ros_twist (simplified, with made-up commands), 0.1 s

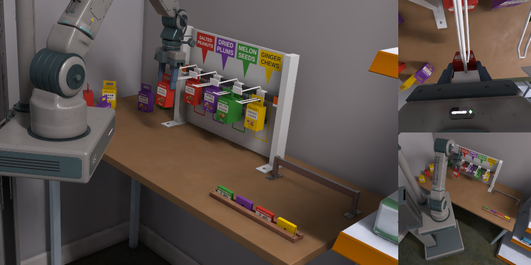R 302 446 202, -5 -6 -100, 72 -69 0, 53. Base. Camera 458 -1290 707, -2 93 -36, 100 5 8

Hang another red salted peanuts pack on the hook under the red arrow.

twist: {linear: {x: 0.007, y: 0.005, z: -0.004}, angular: {x: 0.00, y: 0.00, z: 0.00}}
gripper: {position: 0.052}
cmd_vel: {linear: {x: 0.000, y: 0.000}, angular: {z: 0.00}}
